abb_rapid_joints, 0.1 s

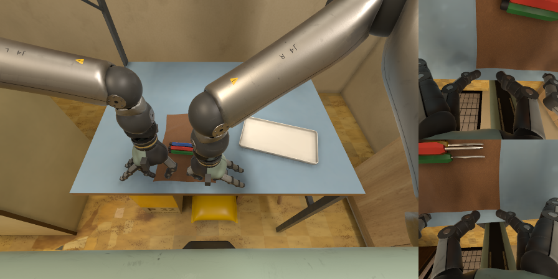R joints 112 5 -117 125 -59 0 -61, 364 2 36, 8 2 -100, -5 -100 -3, 28, tips 0 -24 145, 23 101 131, 0 22 146, -23 101 130. L joints 110 35 -120 128 -65 9 -93, 373 151 39, -13 -2 -99, -4 -100 3, 28, tips 0 24 145, 23 -103 129, 0 -22 147, -23 -103 129. Torso joints 681. Base. Camera 127 0 577, 57 -1 -82, -1 -100 0
T_ROB_R: MoveAbsJ [112.0,5.0,-116.8,124.9,-58.7,-0.3,-61.3], vmax, fine, tool0;
T_ROB_R: g_MoveTo 28.4;
T_ROB_R: Set_thumb [0.0,-24.4,144.9];
T_ROB_R: Set_index [23.0,100.8,130.8];
T_ROB_R: Set_middle [0.0,21.7,146.4];
T_ROB_R: Set_ring [-23.0,101.4,130.3];
T_ROB_L: MoveAbsJ [109.8,34.9,-120.1,127.8,-64.5,9.3,-93.3], vmax, fine, tool0;
T_ROB_L: g_MoveTo 27.9;
T_ROB_L: Set_thumb [0.0,23.9,144.8];
T_ROB_L: Set_index [23.0,-102.9,128.9];
T_ROB_L: Set_middle [0.0,-21.6,146.6];
T_ROB_L: Set_ring [-23.0,-102.9,128.9];
Set_torso [681.4];
Set_base [0.0,0.0,0.0];

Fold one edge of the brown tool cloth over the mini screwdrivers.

T_ROB_R: MoveAbsJ [111.0,3.9,-117.5,123.3,-58.7,-0.7,-61.8], vmax, fine, tool0;
T_ROB_R: g_MoveTo 28.1;
T_ROB_R: Set_thumb [0.0,-23.6,144.8];
T_ROB_R: Set_index [23.0,103.5,128.2];
T_ROB_R: Set_middle [0.0,21.6,146.8];
T_ROB_R: Set_ring [-23.0,103.3,129.1];
T_ROB_L: MoveAbsJ [108.6,33.9,-120.5,126.7,-64.2,8.1,-93.4], vmax, fine, tool0;
T_ROB_L: g_MoveTo 28.5;
T_ROB_L: Set_thumb [0.0,24.1,145.0];
T_ROB_L: Set_index [23.0,-103.1,129.2];
T_ROB_L: Set_middle [0.0,-22.0,145.8];
T_ROB_L: Set_ring [-23.0,-103.1,129.2];
Set_base [0.0,0.1,0.0];
